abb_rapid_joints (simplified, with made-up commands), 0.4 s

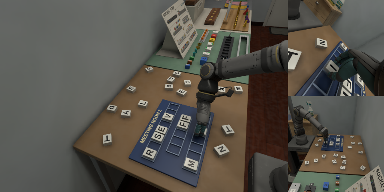R joints 46 15 21 111 29 74 -129, 374 -66 27, 1 -1 -100, -1 100 -1, 26, tips 13 20 104, 18 58 105, 3 59 105. Torso joints 380. Base. Camera 360 379 556, 37 -67 -65, -90 -43 -6
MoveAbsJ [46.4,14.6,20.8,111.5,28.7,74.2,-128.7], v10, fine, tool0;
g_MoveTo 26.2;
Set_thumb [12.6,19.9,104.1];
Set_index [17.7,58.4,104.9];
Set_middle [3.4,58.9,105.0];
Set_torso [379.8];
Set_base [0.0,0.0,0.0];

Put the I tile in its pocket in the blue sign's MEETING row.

MoveAbsJ [46.5,15.3,20.8,111.4,28.8,73.9,-129.1], v10, fine, tool0;
g_MoveTo 16.8;
Set_thumb [12.6,22.8,103.1];
Set_index [17.8,56.9,104.3];
Set_middle [3.4,58.3,104.4];
Set_base [-0.1,0.1,0.0];
